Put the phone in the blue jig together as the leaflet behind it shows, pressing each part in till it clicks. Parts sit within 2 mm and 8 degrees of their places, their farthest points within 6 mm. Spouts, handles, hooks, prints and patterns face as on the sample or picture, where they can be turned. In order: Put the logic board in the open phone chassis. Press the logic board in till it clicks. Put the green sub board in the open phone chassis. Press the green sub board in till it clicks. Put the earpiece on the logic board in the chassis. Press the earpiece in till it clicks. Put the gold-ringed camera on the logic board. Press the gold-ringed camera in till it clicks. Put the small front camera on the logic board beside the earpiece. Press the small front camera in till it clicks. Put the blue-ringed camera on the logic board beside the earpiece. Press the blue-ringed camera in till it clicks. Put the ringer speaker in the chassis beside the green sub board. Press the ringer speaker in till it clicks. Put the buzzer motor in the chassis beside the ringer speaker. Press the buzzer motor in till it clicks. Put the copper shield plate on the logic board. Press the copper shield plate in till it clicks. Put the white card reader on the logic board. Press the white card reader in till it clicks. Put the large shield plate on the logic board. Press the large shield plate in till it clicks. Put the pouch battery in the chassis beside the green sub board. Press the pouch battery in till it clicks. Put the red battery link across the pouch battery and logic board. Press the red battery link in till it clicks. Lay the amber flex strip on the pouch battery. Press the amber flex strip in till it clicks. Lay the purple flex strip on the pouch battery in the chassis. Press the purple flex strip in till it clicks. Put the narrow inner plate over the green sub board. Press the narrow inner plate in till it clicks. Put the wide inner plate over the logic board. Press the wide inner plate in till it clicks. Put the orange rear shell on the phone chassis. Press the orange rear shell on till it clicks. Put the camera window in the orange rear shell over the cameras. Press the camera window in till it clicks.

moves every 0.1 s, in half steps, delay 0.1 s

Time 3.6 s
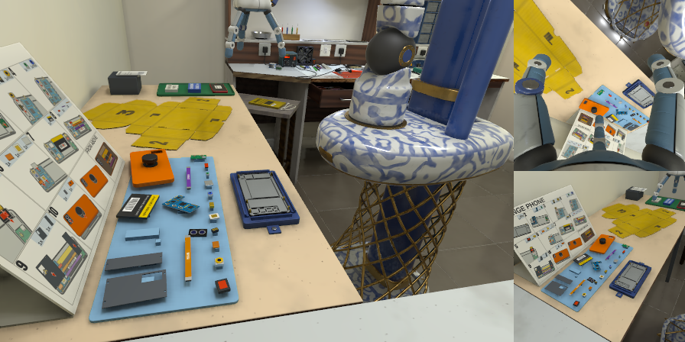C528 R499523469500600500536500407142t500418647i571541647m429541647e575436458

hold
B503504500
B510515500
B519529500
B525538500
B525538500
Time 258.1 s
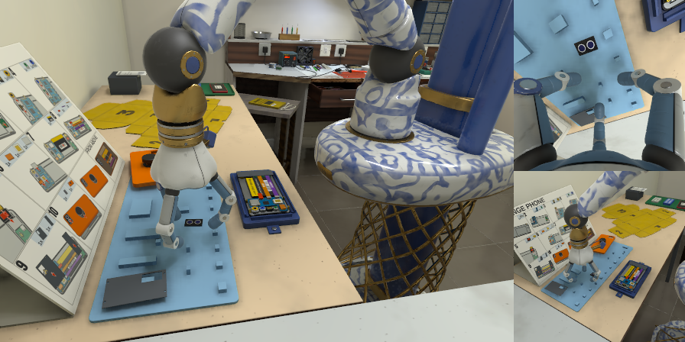C528 R476575349501600500570500429059t500463639i532519639m467519639e525465398

R456508405
R465508425
R473508448
R484510471
R495512491
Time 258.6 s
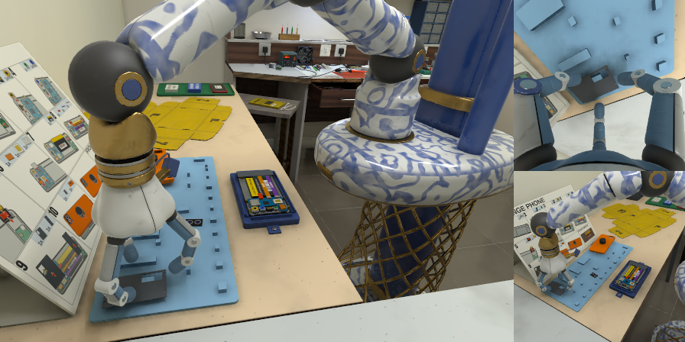C528 R466577329500600500571500430059t500463639i532519639m467519639e519485384

R500508500
hold
hold
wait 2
R498504501500498500500
R498510501
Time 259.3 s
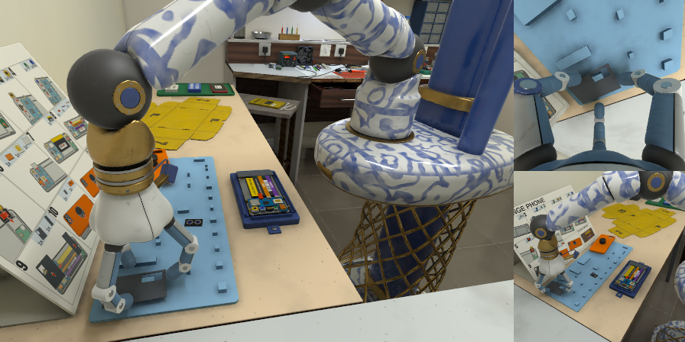C528 R466579329500600499571500430059t500463639i532519639m467519639e519487384

R500512500
R500510500t500501498i499499498m501499498
R500506500t500503499i497498499m504498499
R500504500t500501498i499499498m502499498
R500504500t500502499i499500500m501499500
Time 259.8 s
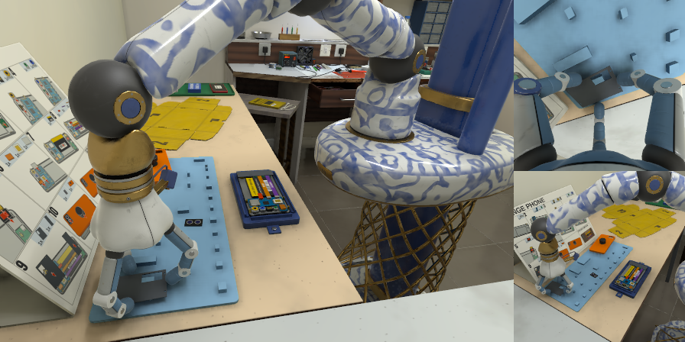C528 R466581329500600500572500430057t500463638i531518638m468518638e518488383

R500504500t500503500i496498499m504498499
R500504500t500502498i498499496m502499496
R501504502t500502498i500500499m500500499
Rt500502500i497498500m502499500
R500502500m503498501
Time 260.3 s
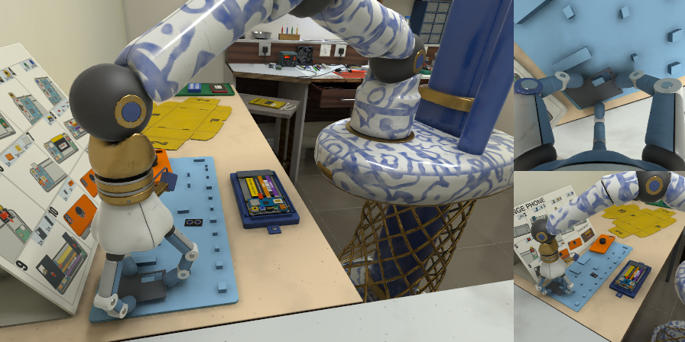C528 R466582329500600499572500430051t500466637i529517636m472517635e518489383

Rt500503499i496497498m504497499
Rt500504497
hold
Ri496498498m504497497
Ri495498498m505497497
R501494502500502500500t500504498i494497497m506496496
R503484503500506500500
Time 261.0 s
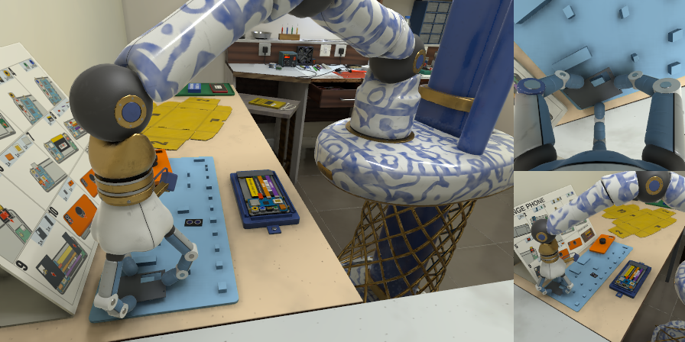C528 R466582329500600499571500430048t500467635i527516635m472516635e518489383

R508482510500518500500t500506497i493496496m507495496
R514486518500534500500
R524490530500556500500
R534490541500576500500
R541490550500590500500
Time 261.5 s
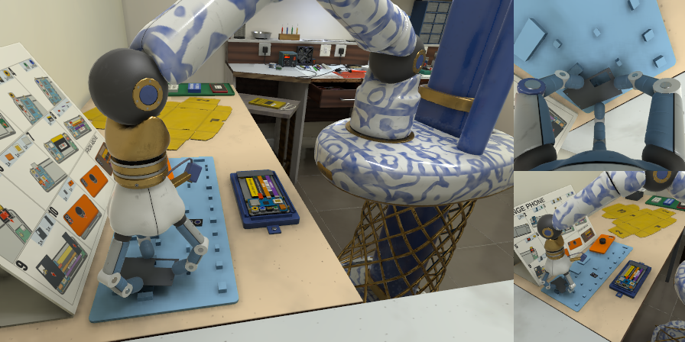C528 R470579334499600499545500411048t500467634i527516634m472516634e521481385

R543490553502598499500
R543490553502602499500e547448502
R543492553501602497500e549452501
R545492555501602497500
R543492555502602499500
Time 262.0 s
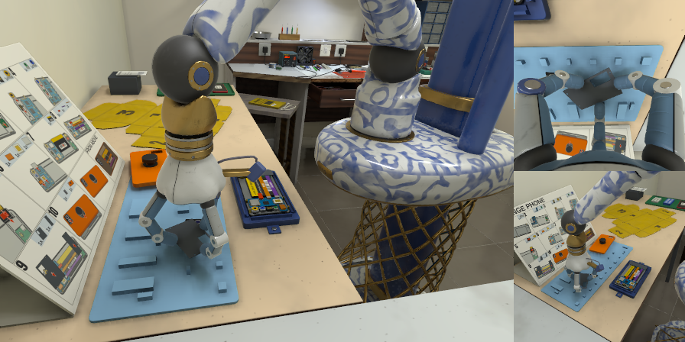C528 R482576348499600500458499409048t500467634i527516634m472516634e533466387

R543494553502602499500
R545494553500600500500
R543496555500600500500
R543496555501602497500
R543498553501602497500
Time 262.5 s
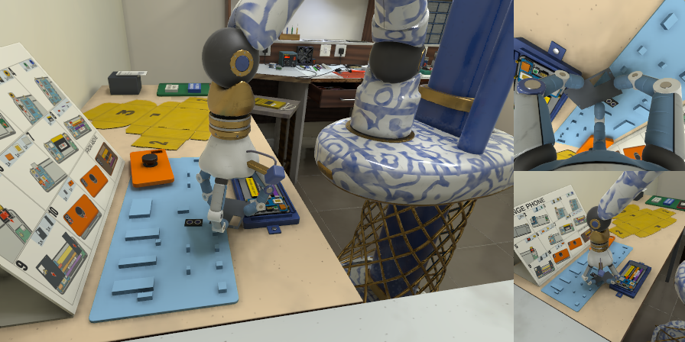C528 R494575362499600500402499481048t500467634i527516634m472516634e544456389

R545498553502600499500
R542498552502594499500
R538500546500586500500
R528502535500568500500
R521502525502548499500
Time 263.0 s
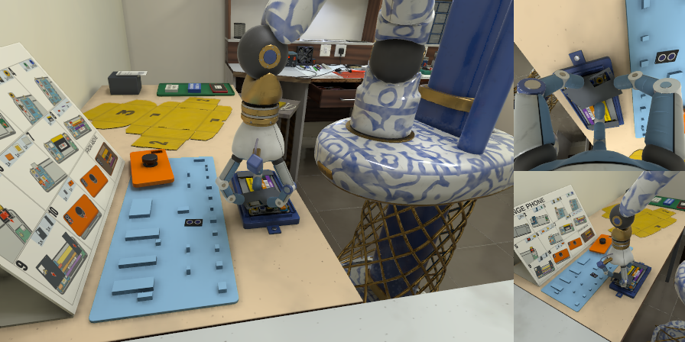C528 R505575375500600499421500561048t500467634i527516634m472516634e554450392

R511508513502526499500
R504512505
hold
hold
hold
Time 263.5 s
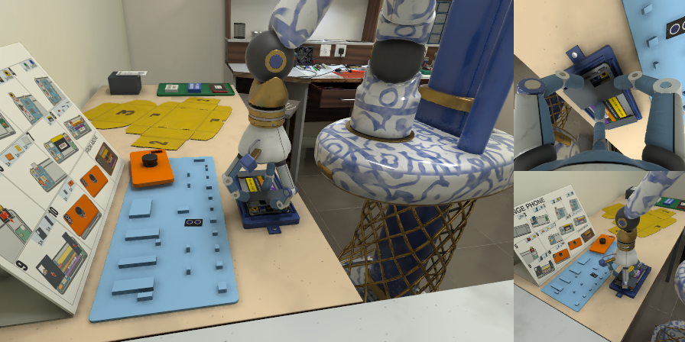C528 R507577377500600500432500574048t500467634i527516634m472516634e555450391

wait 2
R500506500
R499512498
R499512498
R500508500
R500500500t500504499i496498499m505497498
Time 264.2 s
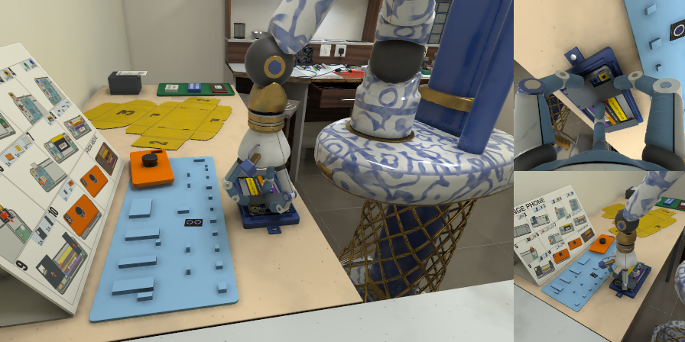C528 R507579377500600500432500574048t500467634i527516634m472516634e554451390

R500494500t500500501i501500501m500499501
R500492500t500495506i506503506m495503506
R500492500500502500500t500496503i505503503m496502503
R500492500t500491506i507504506m494503506
R500494500t500493505m496502504
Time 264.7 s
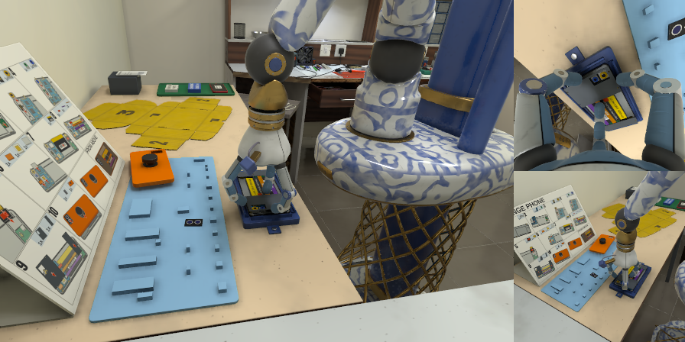C528 R507578377500600500433500574057t500463639i532518638m468518639e555451391

Rt500497503
R498502501t500500501i500500501
R498500501t500502499
R500496500
hold
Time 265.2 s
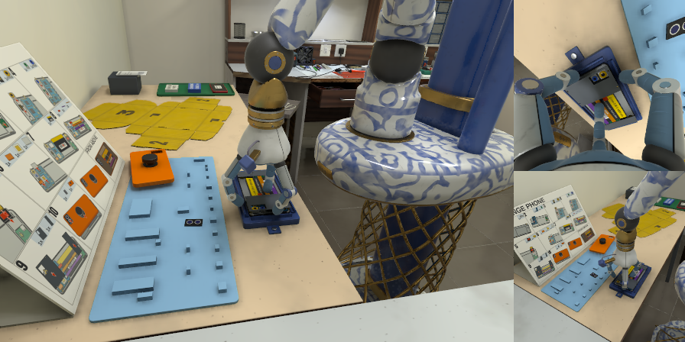C528 R506577377500600500433500574065t500459643i535520642m465520642e555451391

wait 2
Rt500504496i496498494m505497494
R503498501t500505493
Rt500504494i496498494m504498494
R503500501t500502497i496498495m504498495
R503500501i496497496m504498496
